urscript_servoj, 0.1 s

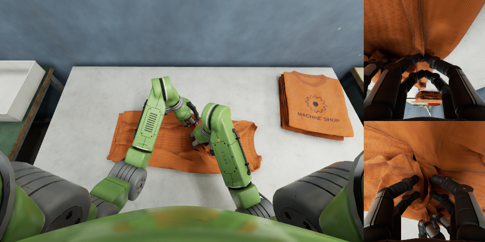R joints -21 -36 48 103 127 141 44, 348 -86 36, 8 6 -99, -24 97 4, 21, tips 18 -16 147, 18 21 147, -18 21 146, -18 -18 147. L joints -20 -6 33 87 162 127 -17, 443 -53 50, 0 -47 -88, 100 -1 0, 0, tips 18 5 148, 18 -10 148, -18 -4 148, -18 5 147. Torso joints 698. Base. Head 0 63. Camera 95 0 725, 45 0 -89, 0 -100 0
servoj([-0.3704, -0.6220, 0.8366, 1.7897, 2.2236, 2.4551, 0.7628]) # right
rq_move(213) # right
set_thumb([0.018, -0.016, 0.147]) # right
set_index([0.018, 0.021, 0.147]) # right
set_middle([-0.018, 0.021, 0.146]) # right
set_ring([-0.018, -0.018, 0.147]) # right
servoj([-0.3499, -0.1070, 0.5756, 1.5122, 2.8250, 2.2163, -0.3004]) # left
rq_move(255) # left
set_thumb([0.018, 0.005, 0.148]) # left
set_index([0.018, -0.010, 0.148]) # left
set_middle([-0.018, -0.004, 0.148]) # left
set_ring([-0.018, 0.005, 0.147]) # left
set_torso([0.698])
set_base([0.000, 0.000, 0.0000])
set_head([-0.0007, 1.1007])

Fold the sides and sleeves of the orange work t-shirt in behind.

rq_move(233) # right
set_thumb([0.018, -0.010, 0.147]) # right
set_index([0.018, 0.016, 0.147]) # right
set_middle([-0.018, 0.016, 0.146]) # right
set_ring([-0.018, -0.012, 0.147]) # right
set_thumb([0.018, -0.030, 0.123]) # left
set_index([0.018, 0.039, 0.110]) # left
set_middle([-0.018, 0.041, 0.109]) # left
set_ring([-0.018, -0.039, 0.110]) # left
set_base([0.000, 0.000, -0.0001])
